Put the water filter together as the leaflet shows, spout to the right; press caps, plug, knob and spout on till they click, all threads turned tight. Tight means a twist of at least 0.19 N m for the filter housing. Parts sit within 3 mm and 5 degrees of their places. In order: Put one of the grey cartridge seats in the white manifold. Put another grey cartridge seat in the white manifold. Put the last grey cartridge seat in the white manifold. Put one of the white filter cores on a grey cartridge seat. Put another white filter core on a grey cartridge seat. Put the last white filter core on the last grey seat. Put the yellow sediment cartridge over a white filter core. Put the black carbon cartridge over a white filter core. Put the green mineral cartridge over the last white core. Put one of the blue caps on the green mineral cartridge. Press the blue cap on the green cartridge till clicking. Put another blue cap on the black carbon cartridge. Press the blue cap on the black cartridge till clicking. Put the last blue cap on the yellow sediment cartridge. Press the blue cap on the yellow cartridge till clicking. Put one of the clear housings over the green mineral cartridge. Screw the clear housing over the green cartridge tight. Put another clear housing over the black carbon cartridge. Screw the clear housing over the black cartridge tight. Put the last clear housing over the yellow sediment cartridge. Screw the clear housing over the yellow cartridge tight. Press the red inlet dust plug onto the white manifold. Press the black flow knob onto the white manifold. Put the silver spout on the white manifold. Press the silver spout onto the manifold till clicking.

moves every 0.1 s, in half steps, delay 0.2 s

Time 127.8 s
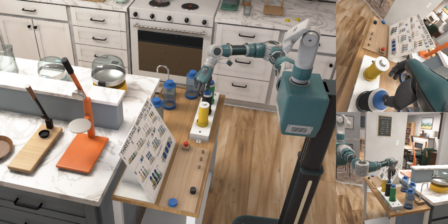C537 R550780672500600502442502418046t515516624i523578625m506578625r490541566l478539559e640736707

R501498497
hold
hold
R501486497t500497501i500503500m500503500
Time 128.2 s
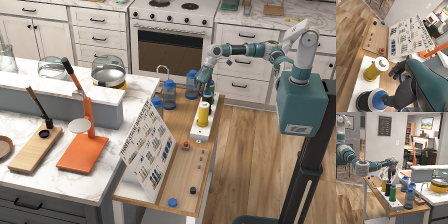C537 R550780672500600501443501418047t515516624i523578625m506578625r490541566l478539559e641736707

R500474491t500495501i500505500m500505500
R491468465t500496500
R483476431
R475492402
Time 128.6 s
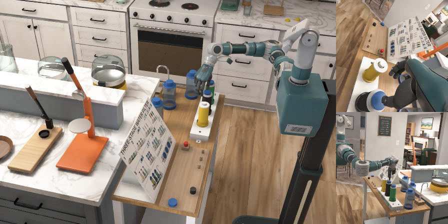C537 R550777672500600500442500418054t515512625i523581625m506581625r490541566l478539559e641735707

R471504388
R470510382
R470510382
R470512382
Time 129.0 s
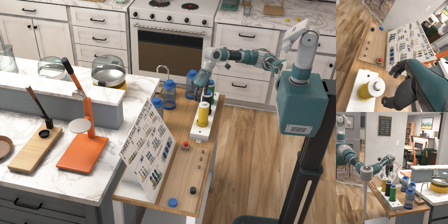C537 R544776653500600501443501418056t515511625i523582625m506582625r490541566l478539559e630747704

R470512382
R470512382
R470512382
R470512382
